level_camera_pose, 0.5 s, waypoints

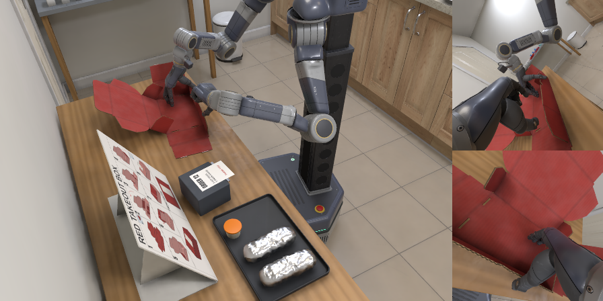R -223 880 1290, 32 95 8, -91 33 -25, 96, tips 16 -9 123, 21 105 125, 4 106 125, -12 106 122, -28 105 102. L -135 802 1120, -43 84 34, 24 47 -85, 34, tips 15 -13 124, 15 -81 125, 6 -44 74, -10 -40 66, -21 -39 59. Base. Camera 916, -4 67 74, 100 6 0
R444720573532595508409533475096t500500500i500500500m500500500r500500500l500500500 L466701530457584534524547415034t500500500i500500500m500500500r500500500l500500500 B500500500

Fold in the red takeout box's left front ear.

R444722573535593509410536476096t500501501i500502500m499514497l500499500 L474704532475577558528563428034i501500500m500500499l501500500
